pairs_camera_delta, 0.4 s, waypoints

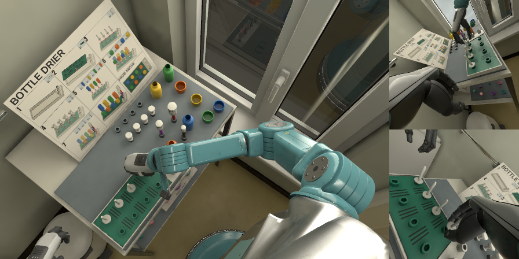R -159 128 998, -2 36 93, -97 -25 8, 20, tips 14 28 125, 21 62 126, 4 64 125. L -355 322 894, 0 36 93, -11 93 -36, 30, tips 15 -24 125, 21 -69 126, 4 -69 125. Base. Camera 1035, 1 -36 -93

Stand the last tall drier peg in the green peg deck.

R: position x=+0 y=+4 z=+9 grip=-14 thumb thumb_x=+1 thumb_y=+7 thumb_z=-2 index index_x=-1 index_y=-5 index_z=-2 middle middle_x=+0 middle_y=-1 middle_z=+0 | L: position x=+1 y=+0 z=+0 grip=+1 thumb thumb_x=+0 thumb_y=+0 thumb_z=+0 index index_x=+0 index_y=-1 index_z=+0 middle middle_x=+0 middle_y=+0 middle_z=+0 | base forward=+0 left=+0 turn_left=-0.1
